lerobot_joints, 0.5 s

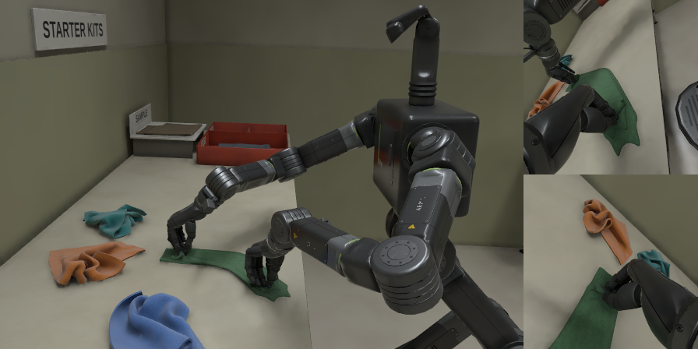R joints 63 9 -69 72 24 -75 62, 607 -10 20, 3 0 -100, 100 -6 3, 0, tips 16 37 125, 23 50 126, 4 48 126, -13 47 122, -27 49 109. L joints 51 59 -71 122 63 -47 0, 371 140 19, 1 -2 -100, -49 87 -3, 0, tips 13 -41 125, 21 -46 124, 4 -47 125, -13 -47 122, -28 -49 109. Torso joints 281. Base. Camera 408 1170 602, -1 -96 -29, -100 0 4
{"right_j1.pos": 63.0, "right_j2.pos": 9.4, "right_j3.pos": -69.0, "right_j4.pos": 71.6, "right_j5.pos": 23.5, "right_j6.pos": -74.5, "right_j7.pos": 62.4, "right_grip.pos": 0, "right_thumb_x.pos": 15.7, "right_thumb_y.pos": 37.3, "right_thumb_z.pos": 125.2, "right_index_x.pos": 22.8, "right_index_y.pos": 50.1, "right_index_z.pos": 125.6, "right_middle_x.pos": 4.4, "right_middle_y.pos": 47.9, "right_middle_z.pos": 125.7, "right_ring_x.pos": -12.9, "right_ring_y.pos": 46.7, "right_ring_z.pos": 122.0, "right_little_x.pos": -27.2, "right_little_y.pos": 49.3, "right_little_z.pos": 109.2, "left_j1.pos": 51.0, "left_j2.pos": 59.3, "left_j3.pos": -71.0, "left_j4.pos": 122.4, "left_j5.pos": 63.4, "left_j6.pos": -47.4, "left_j7.pos": -0.1, "left_grip.pos": 0, "left_thumb_x.pos": 12.6, "left_thumb_y.pos": -41.4, "left_thumb_z.pos": 125.0, "left_index_x.pos": 21.2, "left_index_y.pos": -46.3, "left_index_z.pos": 124.2, "left_middle_x.pos": 3.8, "left_middle_y.pos": -47.3, "left_middle_z.pos": 125.4, "left_ring_x.pos": -12.9, "left_ring_y.pos": -47.4, "left_ring_z.pos": 121.6, "left_little_x.pos": -27.7, "left_little_y.pos": -49.1, "left_little_z.pos": 109.0, "t1.pos": 280.8, "forward.pos": 0.0, "left.pos": 0.0, "turn_left.pos": 0.0}

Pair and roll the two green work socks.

{"right_j1.pos": 63.3, "right_j2.pos": 8.9, "right_j3.pos": -68.8, "right_j4.pos": 70.0, "right_j5.pos": 23.8, "right_j6.pos": -73.8, "right_j7.pos": 61.8, "right_grip.pos": 29, "right_thumb_x.pos": 14.6, "right_thumb_y.pos": 21.4, "right_thumb_z.pos": 124.1, "right_index_x.pos": 21.5, "right_index_y.pos": 70.6, "right_index_z.pos": 125.8, "right_middle_x.pos": 3.4, "right_middle_y.pos": 74.5, "right_middle_z.pos": 127.7, "right_ring_x.pos": -13.9, "right_ring_y.pos": 70.6, "right_ring_z.pos": 123.9, "right_little_x.pos": -28.7, "right_little_y.pos": 72.1, "right_little_z.pos": 110.5, "left_j1.pos": 50.6, "left_j2.pos": 60.5, "left_j3.pos": -70.9, "left_j4.pos": 122.9, "left_j5.pos": 63.8, "left_j6.pos": -46.8, "left_j7.pos": -0.8, "left_grip.pos": 26, "left_thumb_x.pos": 14.9, "left_thumb_y.pos": -23.3, "left_thumb_z.pos": 124.8, "left_index_x.pos": 21.1, "left_index_y.pos": -71.2, "left_index_z.pos": 125.9, "left_middle_x.pos": 3.6, "left_middle_y.pos": -72.4, "left_middle_z.pos": 126.6, "left_ring_x.pos": -14.9, "left_ring_y.pos": -72.3, "left_ring_z.pos": 121.9, "left_little_x.pos": -28.9, "left_little_y.pos": -72.0, "left_little_z.pos": 110.2, "t1.pos": 280.6, "forward.pos": 0.0, "left.pos": 0.1, "turn_left.pos": 0.0}
